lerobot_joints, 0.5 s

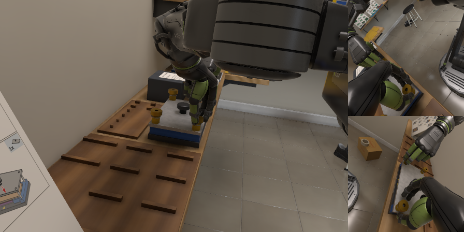R joints 86 62 -87 120 101 -55 -21, 389 -144 73, -1 0 -100, 25 97 0, 36, tips 15 21 124, 24 72 126, 6 72 126, -10 40 66, -22 40 59. L joints 97 36 -100 104 124 -58 -55, 385 38 74, -1 -1 -100, 37 93 -1, 17, tips 16 -29 124, 24 -60 125, 6 -63 125, -10 -43 56, -22 -42 51. Torso joints 338. Base. Camera 330 717 327, 15 -92 -35, -98 -20 10
{"right_j1.pos": 86.5, "right_j2.pos": 61.7, "right_j3.pos": -87.4, "right_j4.pos": 120.2, "right_j5.pos": 101.3, "right_j6.pos": -55.3, "right_j7.pos": -20.9, "right_grip.pos": 37, "right_thumb_x.pos": 14.9, "right_thumb_y.pos": 21.0, "right_thumb_z.pos": 123.9, "right_index_x.pos": 23.8, "right_index_y.pos": 72.1, "right_index_z.pos": 125.5, "right_middle_x.pos": 6.4, "right_middle_y.pos": 71.6, "right_middle_z.pos": 125.7, "right_ring_x.pos": -9.9, "right_ring_y.pos": 40.5, "right_ring_z.pos": 65.6, "right_little_x.pos": -21.6, "right_little_y.pos": 39.5, "right_little_z.pos": 59.2, "left_j1.pos": 96.8, "left_j2.pos": 36.2, "left_j3.pos": -100.2, "left_j4.pos": 104.0, "left_j5.pos": 124.2, "left_j6.pos": -58.2, "left_j7.pos": -55.2, "left_grip.pos": 18, "left_thumb_x.pos": 15.8, "left_thumb_y.pos": -29.3, "left_thumb_z.pos": 123.8, "left_index_x.pos": 23.6, "left_index_y.pos": -60.3, "left_index_z.pos": 125.4, "left_middle_x.pos": 5.7, "left_middle_y.pos": -62.7, "left_middle_z.pos": 124.6, "left_ring_x.pos": -10.4, "left_ring_y.pos": -43.1, "left_ring_z.pos": 55.7, "left_little_x.pos": -21.9, "left_little_y.pos": -41.6, "left_little_z.pos": 50.8, "t1.pos": 338.3, "forward.pos": 0.0, "left.pos": 0.0, "turn_left.pos": 0.0}

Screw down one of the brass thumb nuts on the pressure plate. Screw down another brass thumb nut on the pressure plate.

{"right_j1.pos": 86.5, "right_j2.pos": 61.7, "right_j3.pos": -87.4, "right_j4.pos": 120.1, "right_j5.pos": 101.3, "right_j6.pos": -55.3, "right_j7.pos": -20.9, "right_grip.pos": 37, "right_thumb_x.pos": 14.8, "right_thumb_y.pos": 21.0, "right_thumb_z.pos": 123.9, "right_index_x.pos": 23.7, "right_index_y.pos": 72.4, "right_index_z.pos": 125.1, "right_middle_x.pos": 6.4, "right_middle_y.pos": 71.5, "right_middle_z.pos": 125.8, "right_ring_x.pos": -10.0, "right_ring_y.pos": 40.6, "right_ring_z.pos": 65.0, "right_little_x.pos": -21.4, "right_little_y.pos": 39.5, "right_little_z.pos": 59.2, "left_j1.pos": 95.5, "left_j2.pos": 34.4, "left_j3.pos": -98.5, "left_j4.pos": 101.1, "left_j5.pos": 125.8, "left_j6.pos": -62.8, "left_j7.pos": -61.8, "left_grip.pos": 26, "left_thumb_x.pos": 16.0, "left_thumb_y.pos": -24.4, "left_thumb_z.pos": 124.1, "left_index_x.pos": 24.0, "left_index_y.pos": -65.2, "left_index_z.pos": 125.3, "left_middle_x.pos": 5.4, "left_middle_y.pos": -66.9, "left_middle_z.pos": 124.7, "left_ring_x.pos": -10.6, "left_ring_y.pos": -43.4, "left_ring_z.pos": 55.5, "left_little_x.pos": -21.5, "left_little_y.pos": -41.5, "left_little_z.pos": 50.8, "t1.pos": 338.3, "forward.pos": 0.1, "left.pos": 0.0, "turn_left.pos": 0.0}
